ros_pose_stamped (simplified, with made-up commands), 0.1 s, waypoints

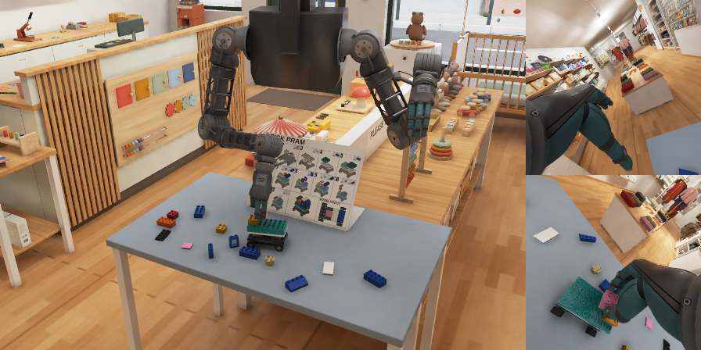R 403 -16 129, -15 -12 -98, 98 7 -16, 26, tips 15 26 124, 24 67 126, 6 67 125, -10 42 56. L 449 437 466, 34 -1 -94, -94 0 -34, 96, tips 15 12 123, 21 -106 124, 4 -106 125, -13 -107 122. Base. Camera 1817 449 959, -86 -28 -42, -30 95 -2
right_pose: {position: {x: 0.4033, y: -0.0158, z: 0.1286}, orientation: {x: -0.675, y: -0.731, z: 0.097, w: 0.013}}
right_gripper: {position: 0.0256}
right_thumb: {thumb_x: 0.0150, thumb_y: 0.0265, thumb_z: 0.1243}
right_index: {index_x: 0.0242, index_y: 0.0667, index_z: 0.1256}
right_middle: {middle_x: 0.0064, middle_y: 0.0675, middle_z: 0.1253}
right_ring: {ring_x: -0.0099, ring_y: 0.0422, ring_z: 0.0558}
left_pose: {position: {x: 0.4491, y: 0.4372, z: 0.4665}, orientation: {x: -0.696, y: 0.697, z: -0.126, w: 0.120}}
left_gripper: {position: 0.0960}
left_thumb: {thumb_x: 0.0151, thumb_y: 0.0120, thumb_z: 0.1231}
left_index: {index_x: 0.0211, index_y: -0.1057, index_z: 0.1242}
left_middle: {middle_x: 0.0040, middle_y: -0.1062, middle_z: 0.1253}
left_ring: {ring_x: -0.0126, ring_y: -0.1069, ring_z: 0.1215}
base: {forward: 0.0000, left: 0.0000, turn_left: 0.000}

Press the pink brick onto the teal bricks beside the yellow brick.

right_pose: {position: {x: 0.4023, y: -0.0136, z: 0.1253}, orientation: {x: -0.675, y: -0.731, z: 0.096, w: 0.014}}
right_gripper: {position: 0.0110}
right_thumb: {thumb_x: 0.0181, thumb_y: 0.0551, thumb_z: 0.1138}
right_index: {index_x: 0.0219, index_y: 0.0509, index_z: 0.1205}
right_middle: {middle_x: 0.0056, middle_y: 0.0535, middle_z: 0.1202}
right_ring: {ring_x: -0.0099, ring_y: 0.0423, ring_z: 0.0557}
left_pose: {position: {x: 0.4482, y: 0.4370, z: 0.4670}, orientation: {x: -0.696, y: 0.697, z: -0.126, w: 0.120}}
